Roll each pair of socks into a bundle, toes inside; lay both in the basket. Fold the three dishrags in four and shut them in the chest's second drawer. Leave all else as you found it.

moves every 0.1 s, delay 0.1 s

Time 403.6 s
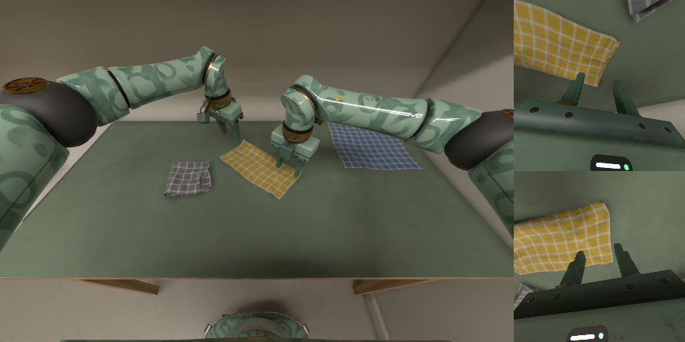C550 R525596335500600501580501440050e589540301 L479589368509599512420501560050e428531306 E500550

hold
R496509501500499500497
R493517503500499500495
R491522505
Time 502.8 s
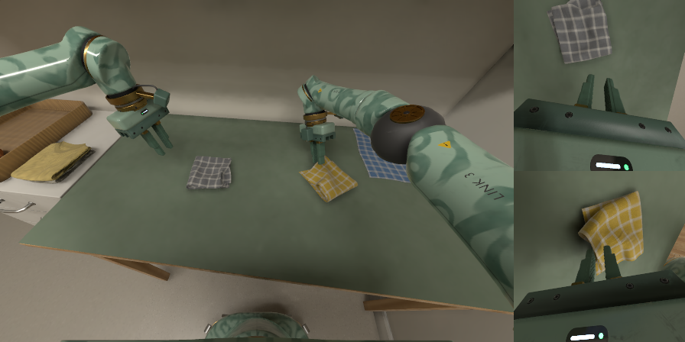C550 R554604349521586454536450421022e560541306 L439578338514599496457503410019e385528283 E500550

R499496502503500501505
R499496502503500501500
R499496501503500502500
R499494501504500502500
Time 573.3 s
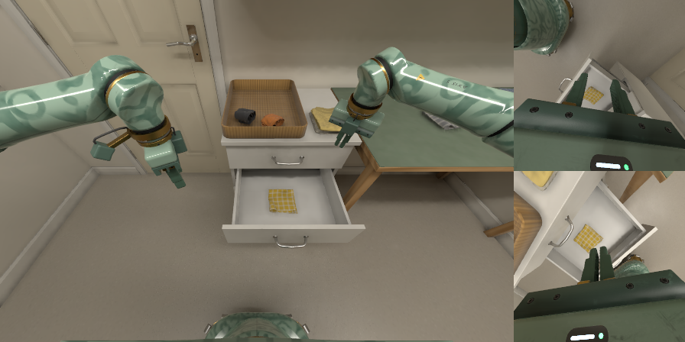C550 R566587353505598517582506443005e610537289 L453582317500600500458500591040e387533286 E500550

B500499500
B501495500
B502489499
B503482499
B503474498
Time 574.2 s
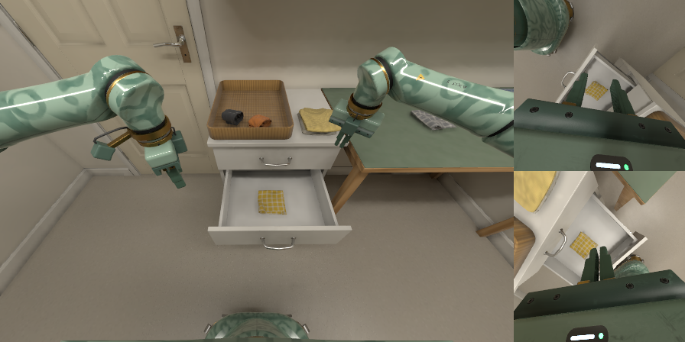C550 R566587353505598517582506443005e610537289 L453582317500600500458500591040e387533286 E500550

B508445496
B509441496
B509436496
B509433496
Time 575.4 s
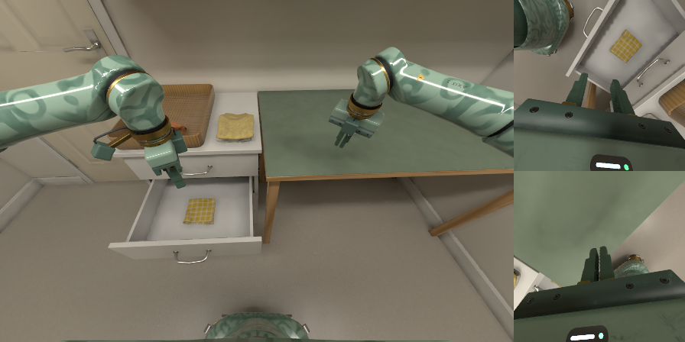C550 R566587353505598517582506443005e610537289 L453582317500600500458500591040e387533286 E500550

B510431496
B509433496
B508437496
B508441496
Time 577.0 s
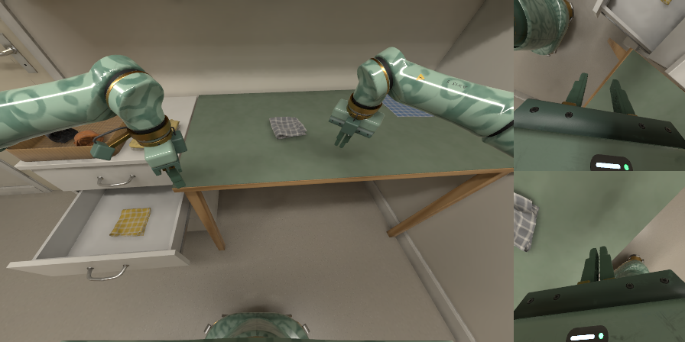C550 R566587353505598517582506443005e611537289 L453582317500600500458500591040e387533286 E500550

B506490500
B508487500
B510485499
B512483499
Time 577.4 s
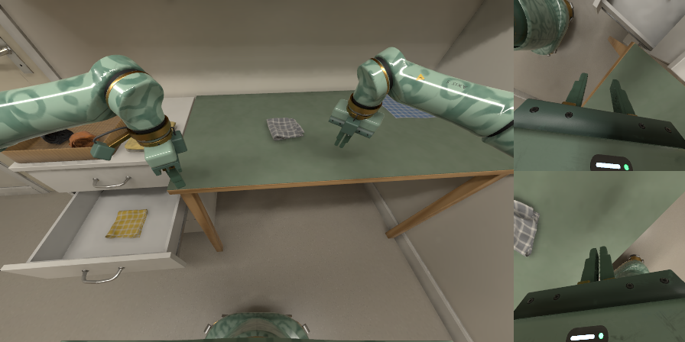C550 R566587353505598517582506443005e611537289 L453582317500600500458500591040e387533286 E500550

B514480499
B515478499
B516476499
B518474499
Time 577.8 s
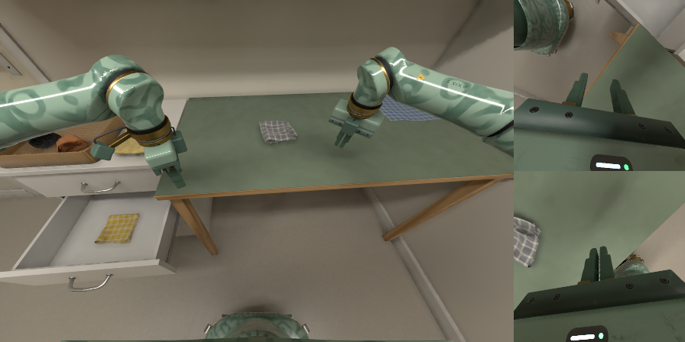C550 R566587353505598517582506443005e610537289 L453582317500600500458500591040e387533286 E500550

B520471499
B520470499
B521469498
B522468498
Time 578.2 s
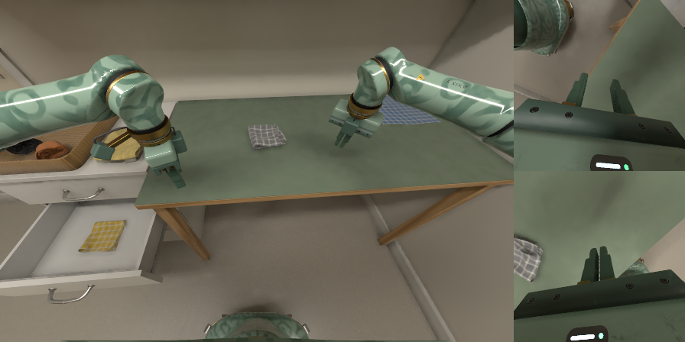C550 R566587353505598517582506443005e610537289 L453582317500600500458500591040e387533286 E500550

B523466498
B523465499
B524465499
B525464499
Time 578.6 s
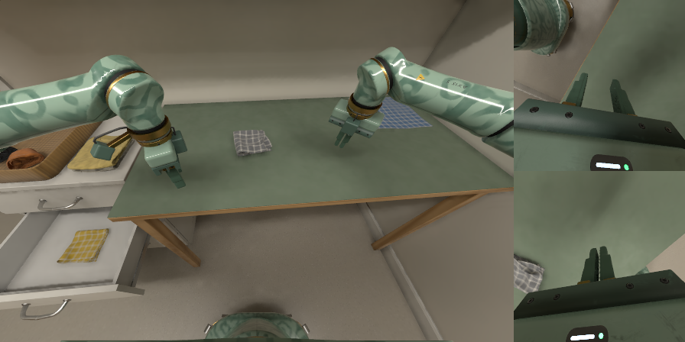C550 R566587353505598517582506443005e610537289 L453582317500600500458500591040e387533286 E500550

B524464498
B524464498
B524465498
B524465499
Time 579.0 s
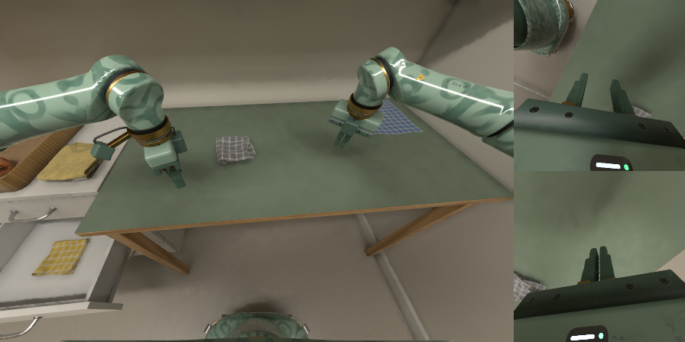C550 R566587353505598517582506443005e610537289 L453582317500600500458500591040e387533286 E500550

B524465499
B523467498
B522468498
B521469499
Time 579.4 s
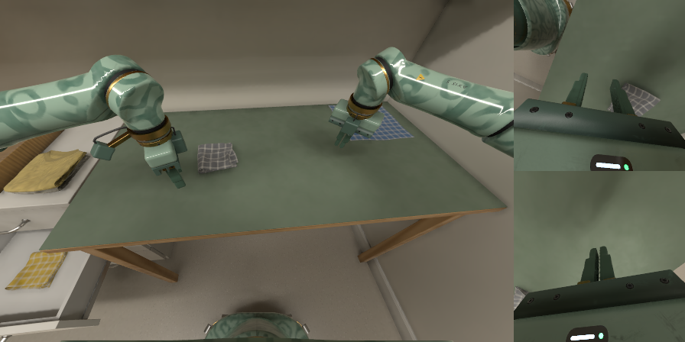C550 R566587353505598517582506443005e610537289 L452582317500600500458500591040e386533286 E500550

B520470499
B519471499
B518473499
B517476499
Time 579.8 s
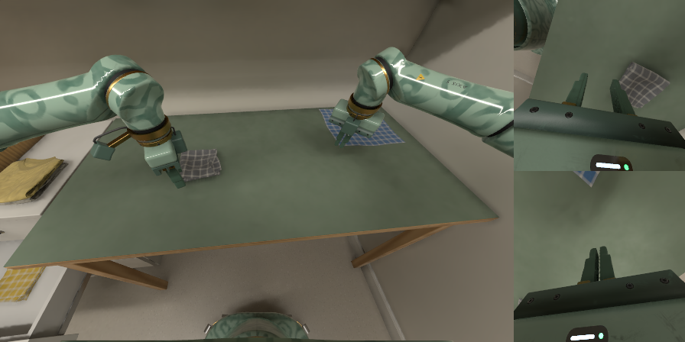C550 R566587353505598517582506443005e610537289 L453582317500600500458500591040e387533286 E500550

B515478499
B513480499
B512482499
B511484499
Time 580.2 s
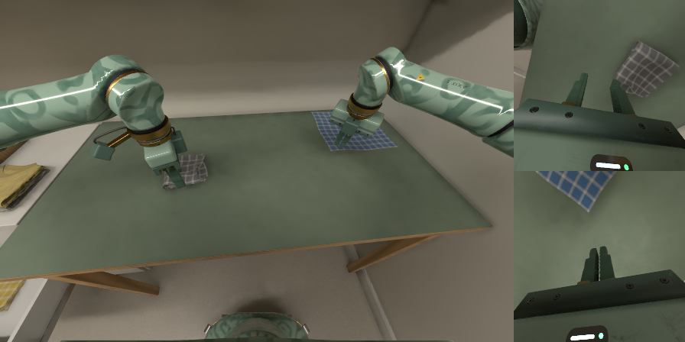C550 R566587353505598517582506443005e610537289 L453582317500600500458500591040e387533286 E500550

B509487499
B507490499
B505493500
B503495500
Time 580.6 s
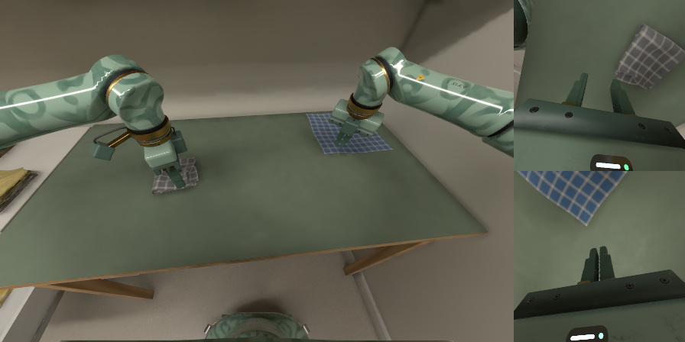C550 R566587353505598517582506443005e610537289 L452582317500600500458500591040e386533286 E500550

hold
hold
hold
hold
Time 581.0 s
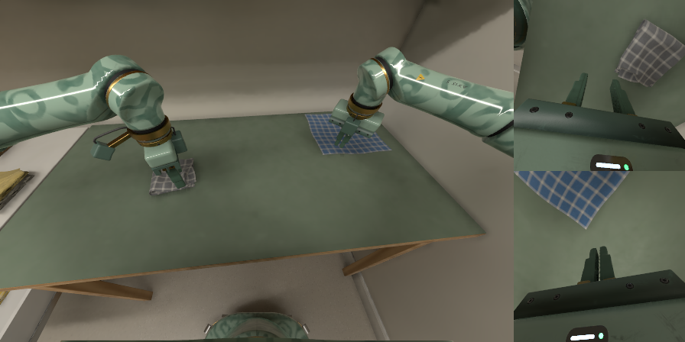C550 R566587353505598517582506443005e610537289 L453582317500600500458500591040e387533286 E500550

hold
R501506507498501501500
R501513514496502501500
R501517518496502501500
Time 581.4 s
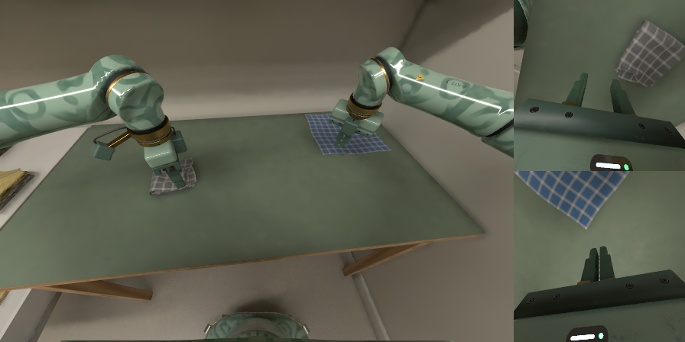C550 R566587354504599516581506442005e610537290 L453582317500600500458500591040e387533286 E500550

R502517519496502501500
R502517518496502502500
R502516518496502502500
R501516518496502502500
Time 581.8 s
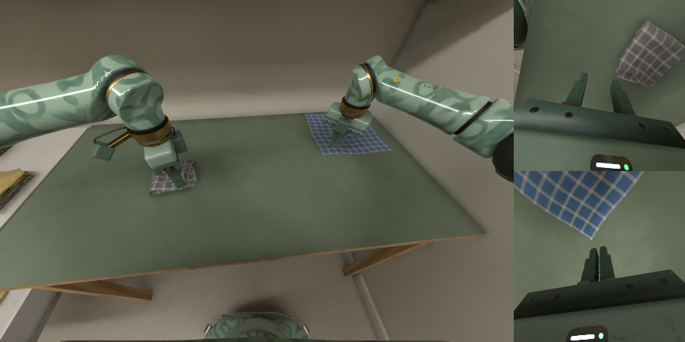C550 R567595362503600509579503439005e602540294 L453582317500600500458500591040e387533286 E500550

R501516518496502501500
R501514514497502501500
R502512510498502500500
R502511508498502500500
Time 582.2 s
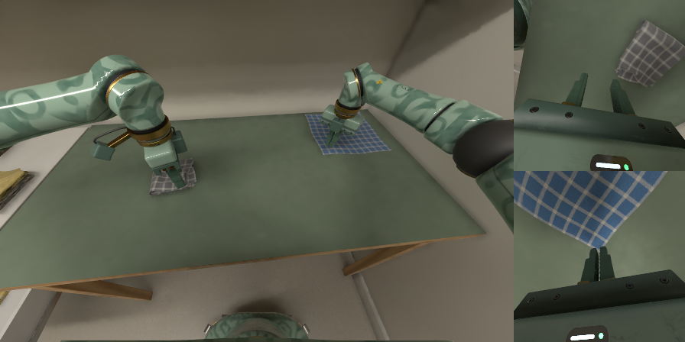C550 R568602369500600502578501437005e592542299 L453582317500600500458500591040e387533286 E500550

R502511507
R500509504499500501500
R500507501
R500506500
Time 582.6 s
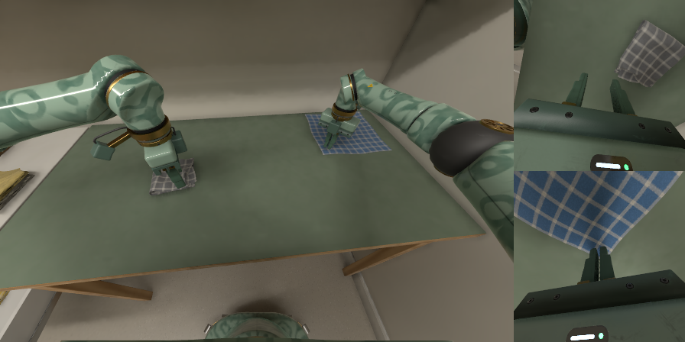C550 R569606371500600500577500436005e586544302 L453582317500600500458500591040e387533286 E500550

R500506500
hold
hold
hold
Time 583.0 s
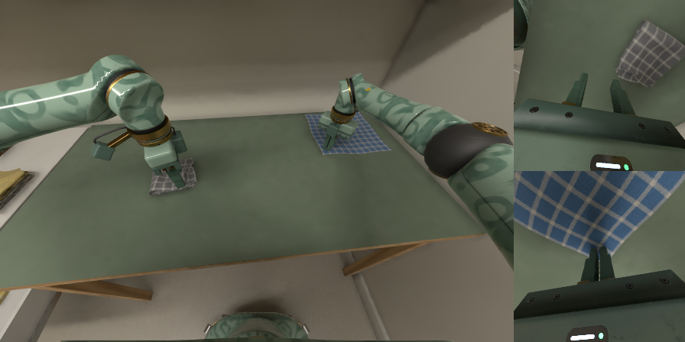C550 R569609372500600500577500436005e585546302 L453582317500600500458500591040e387533286 E500550

hold
R500501499
R500502499
R500502500
R500502500
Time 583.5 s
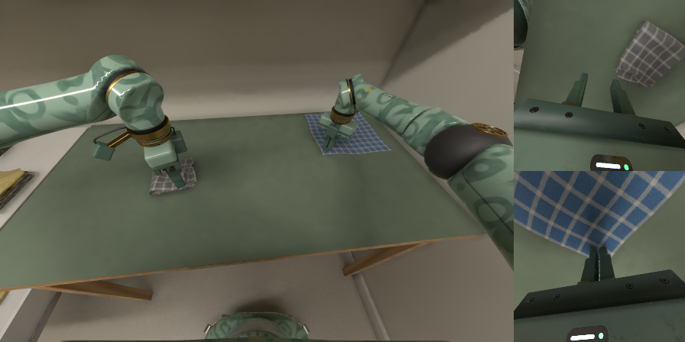C550 R569610372500600500577500436005e585546302 L453582317500600500458500591040e387533286 E500550

hold
R500502499500500500497
hold
R499502498500500500505
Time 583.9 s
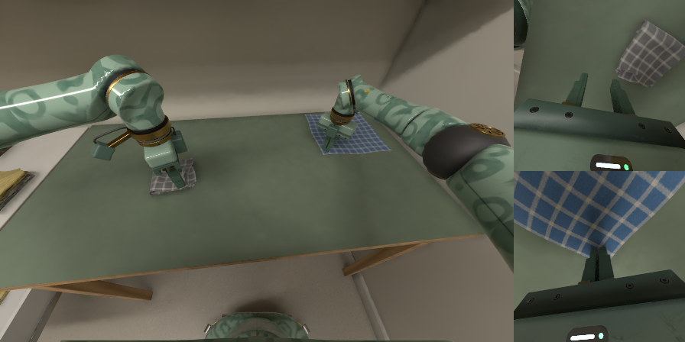C550 R569610372500600500577500436000e585546302 L453582317500600500458500591040e387533286 E500550

R498502496500500500507
R496502493
R493502490
R489502486
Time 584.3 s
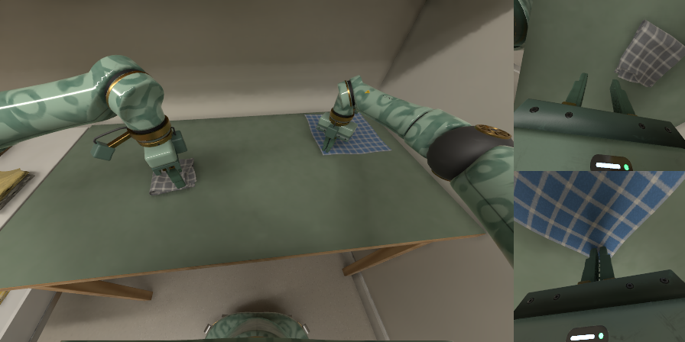C550 R568610370500600501577500436004e586546301 L453582317500600500458500591040e387533286 E500550

R486502483
R485502481
R485502480
R485502480
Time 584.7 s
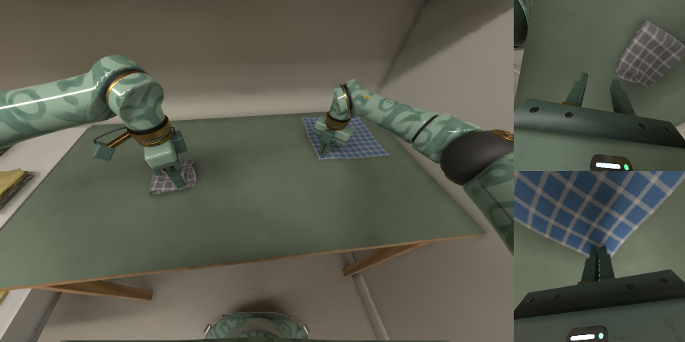C550 R562610364500600501577500436004e592547299 L453582317500600500458500591040e387533286 E500550

R484502480
R484502480
R485502480
R485502480499501500500
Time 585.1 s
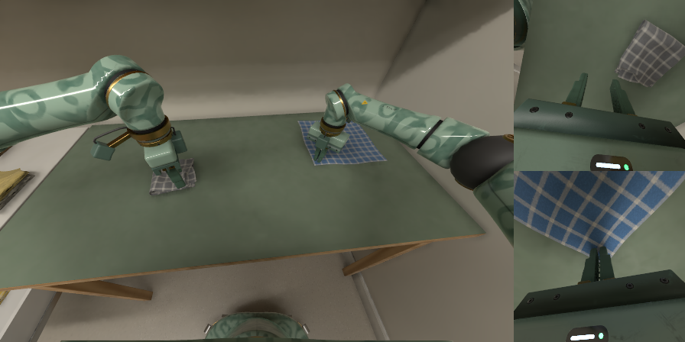C550 R556610357500600501577501436004e596548297 L453582317500600500458500591040e387533286 E500550

R485502480
R484502480
R485502480
R485502480
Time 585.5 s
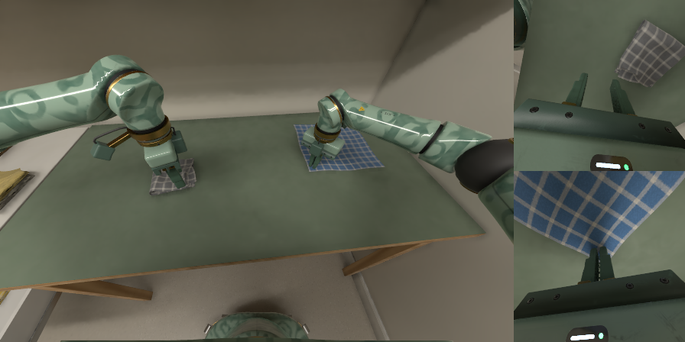C550 R550610350500600501576501435004e598549296 L453582317500600500458500591040e387533286 E500550

R485502480
R485502480
R485502480
R484502480
